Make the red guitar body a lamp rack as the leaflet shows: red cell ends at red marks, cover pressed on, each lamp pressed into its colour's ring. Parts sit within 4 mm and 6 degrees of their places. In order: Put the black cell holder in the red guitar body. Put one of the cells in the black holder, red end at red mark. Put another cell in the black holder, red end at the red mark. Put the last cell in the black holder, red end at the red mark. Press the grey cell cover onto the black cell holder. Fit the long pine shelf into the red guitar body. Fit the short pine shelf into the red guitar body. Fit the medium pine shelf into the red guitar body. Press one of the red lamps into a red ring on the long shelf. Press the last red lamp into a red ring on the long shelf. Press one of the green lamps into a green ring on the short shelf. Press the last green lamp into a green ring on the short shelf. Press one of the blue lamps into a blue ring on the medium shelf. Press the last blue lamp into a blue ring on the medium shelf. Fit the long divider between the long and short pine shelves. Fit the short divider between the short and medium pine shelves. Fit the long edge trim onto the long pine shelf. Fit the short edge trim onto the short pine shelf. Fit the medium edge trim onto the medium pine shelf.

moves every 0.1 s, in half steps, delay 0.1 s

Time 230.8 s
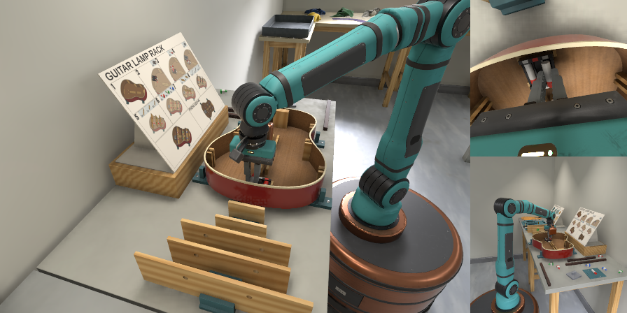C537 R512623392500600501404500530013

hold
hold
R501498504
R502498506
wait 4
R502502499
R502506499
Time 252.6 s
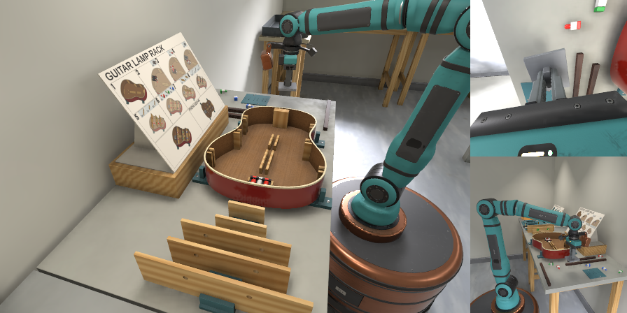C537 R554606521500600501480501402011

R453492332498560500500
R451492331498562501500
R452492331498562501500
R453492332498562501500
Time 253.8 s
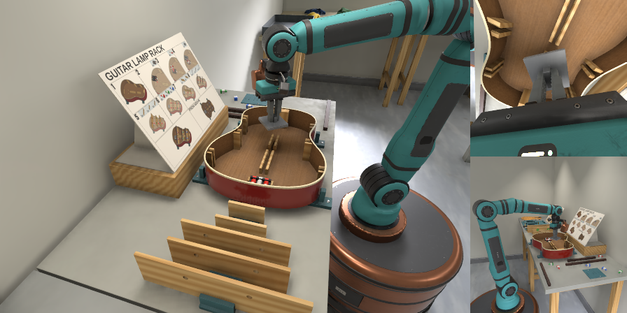C537 R530602437500600501404500470011

R453492333498562499500
R453492332498562500500
R454496336496560500500
R459518355496552500500
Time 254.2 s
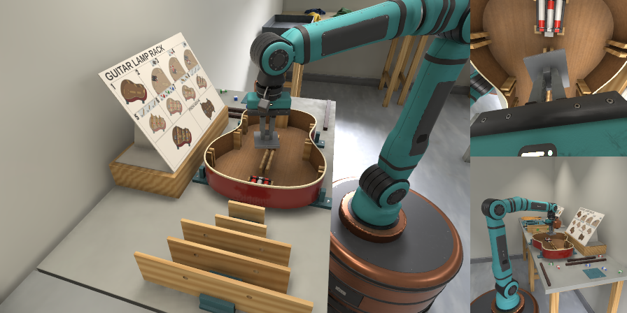C537 R522601409500600501400500506011

R468544385496542500500
R480576426498526500500
R489596464498514500500
R497594488
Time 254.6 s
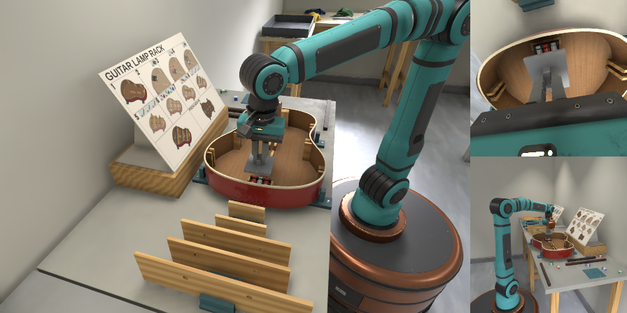C537 R516609391500600501404500529011

R502574499
R503542501
R503518501
hold
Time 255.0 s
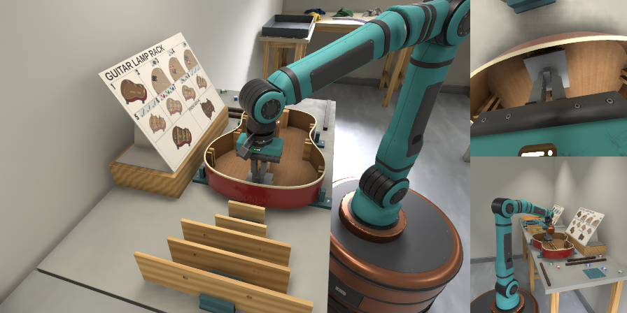C537 R516621390500600500405500530011

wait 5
R501498504
hold
hold
hold
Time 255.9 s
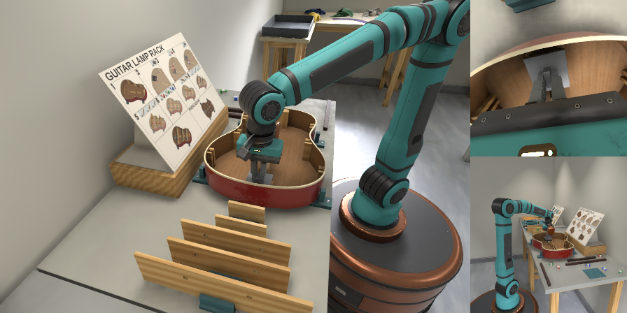C537 R516621390500600500405500530011

hold
R503502501
R503506501
R503510501
R503510501
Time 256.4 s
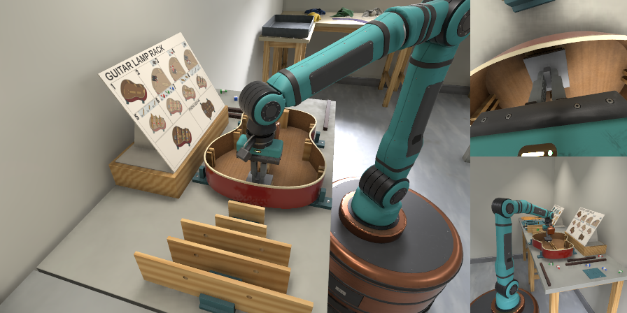C537 R516622390500600500405500530011

R503510501
R503510501
R501510502
R501510502
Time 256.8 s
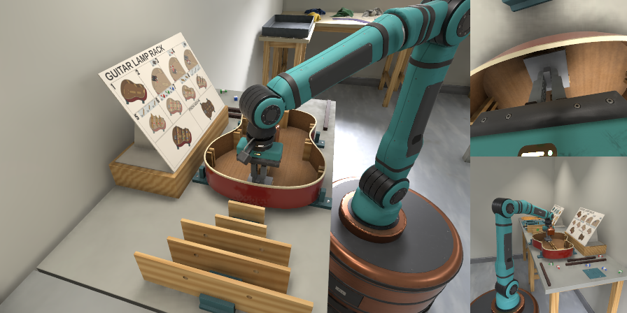C537 R516624390500600500405500530011

R501514502
R501516502
R503518501
R503516501
hold
R503498501
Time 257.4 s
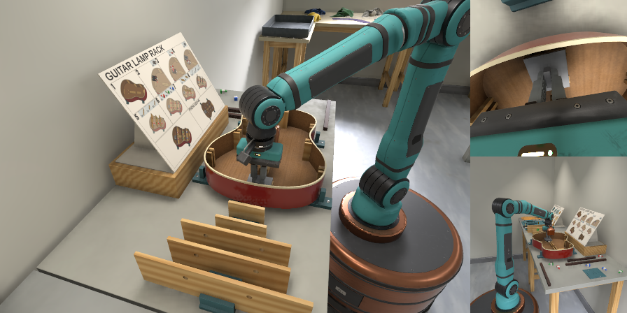C537 R516624390500600500405500530011

hold
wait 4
R503498503500500500510
hold
hold
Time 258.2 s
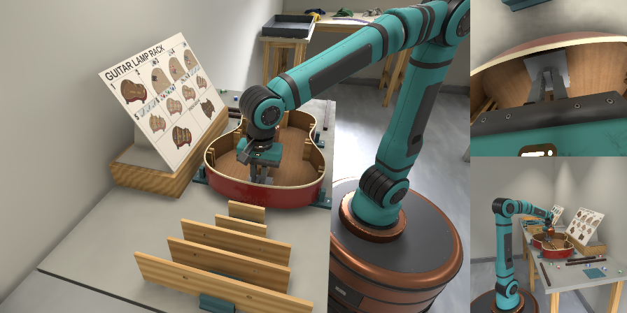C537 R516624390500600500405500530021

hold
R500484500
R500458500
R496424489500492500500
R492394469500480500500
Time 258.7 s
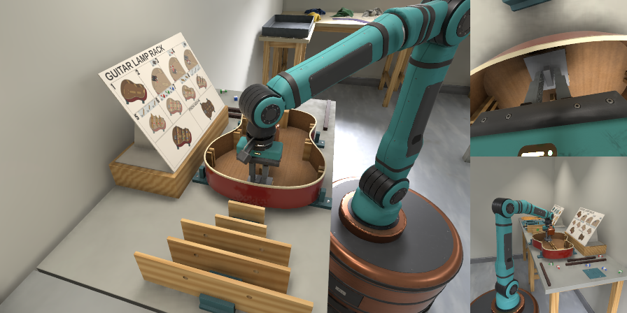C537 R516622390500600500405500530021

R480392435500460500513
R468408397500440500500
R457432366500422500500
R454448346500412500500
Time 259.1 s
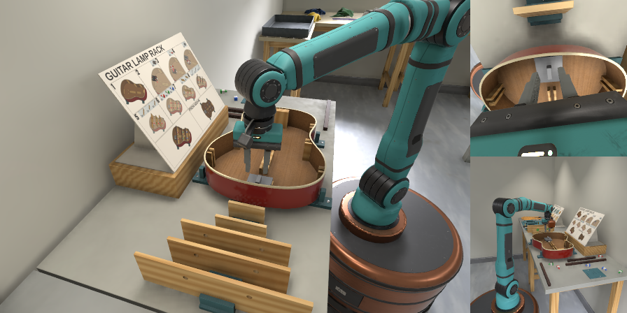C537 R512604379500600500400500506034

R452454340498406500500
R452456340498406500500
R452456342498406501500
R451456340497406501500
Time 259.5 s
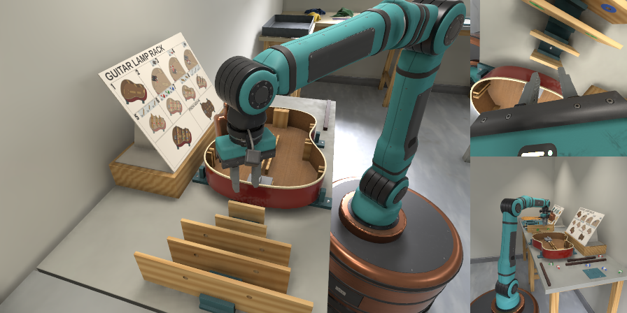C537 R505597356500600501408501461034

R452458343497408501500
R452460346498410499500
R457464364497420500500
R467470390498434501500
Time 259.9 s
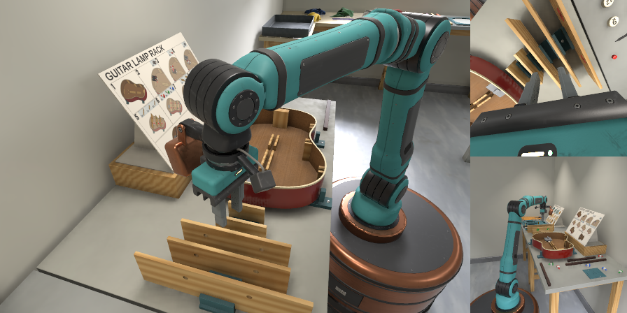C537 R496590329500600501441500419034

R478478428498456501500
R490486463498476501500
hold
hold
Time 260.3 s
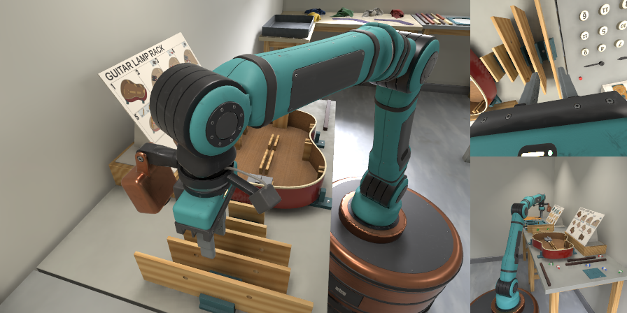C537 R492586314500600500469500405034

R503498501
hold
hold
R501522502
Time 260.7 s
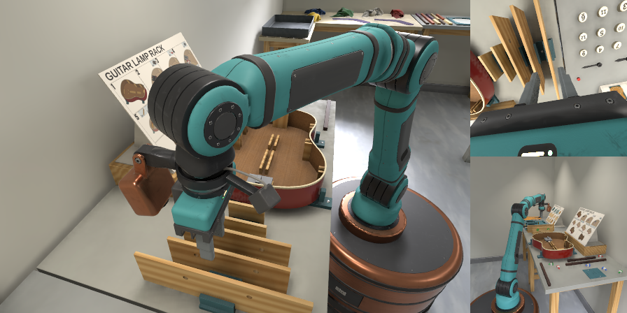C537 R492586314500600500470500405034

R501548502
R502580499
R502598499
R503604501
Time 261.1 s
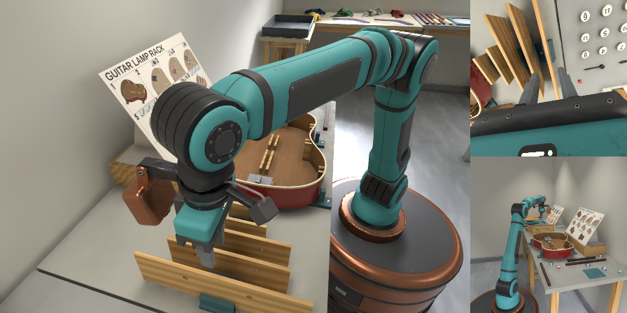C537 R491593313500600500470500405034

R503600501
R503582501500500500500
R503560501
R503534501
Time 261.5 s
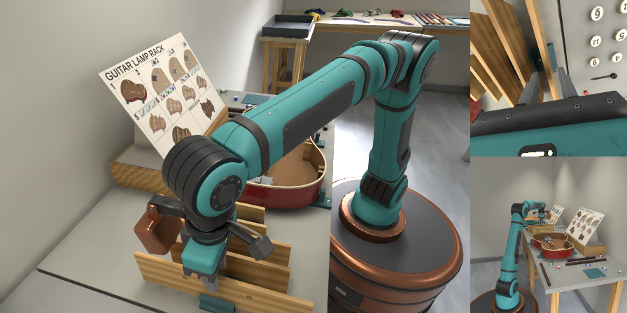C537 R491610313500600500470500405034

hold
hold
R503498503500500500466
hold
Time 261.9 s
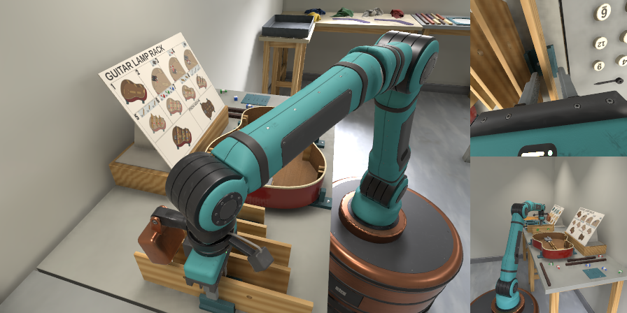C537 R491615313500600500470500405034

hold
R501496502
hold
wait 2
R503470501
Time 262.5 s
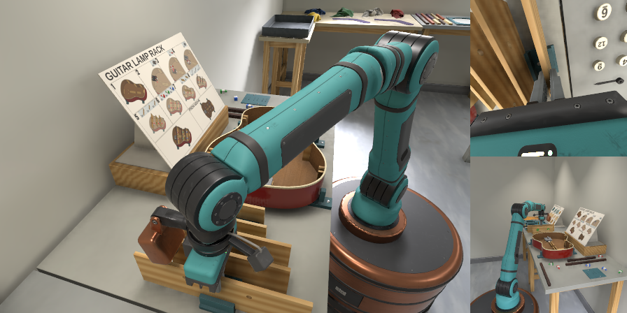C537 R491615313500600500470500405008

R503442501
R503402501
R504378505
R507372521
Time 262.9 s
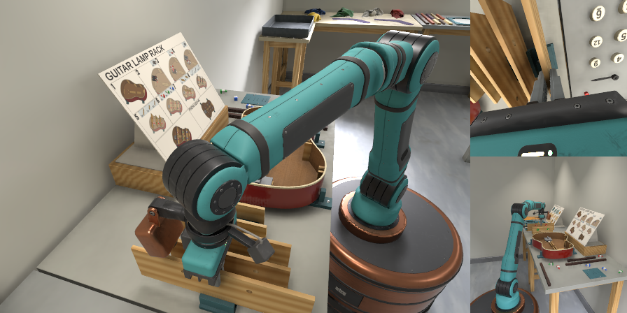C537 R492608313500600500470500405008

R513382542
R527416584
R538450620
R549476648
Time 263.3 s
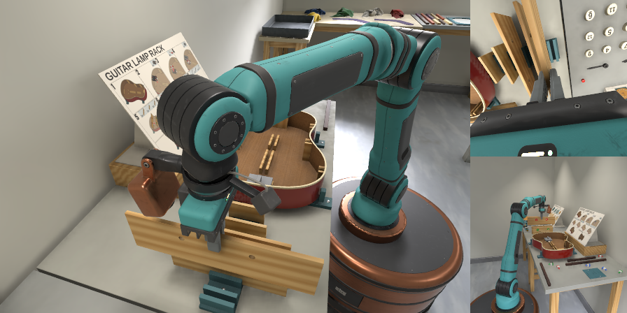C537 R493589319500600500470500405008

R552490660
R553496661
R552496664
R552496664
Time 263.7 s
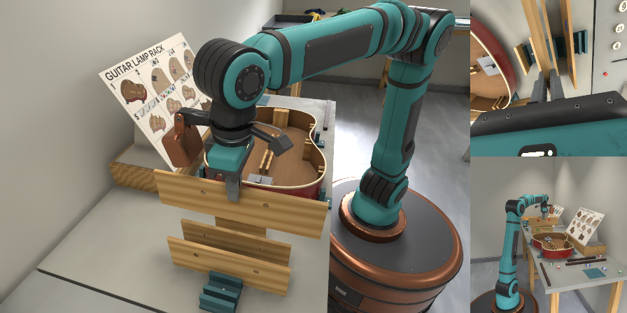C537 R501587344500600499470499405008

R554496663
R554496663
R552496664
R551496662
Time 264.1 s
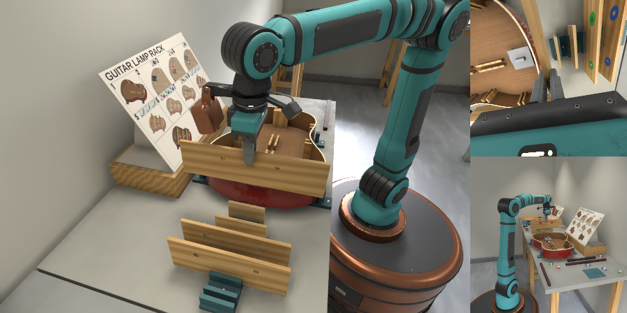C537 R510587371500600499470499405008

R549498654
R542508627
R531520597
R518534557
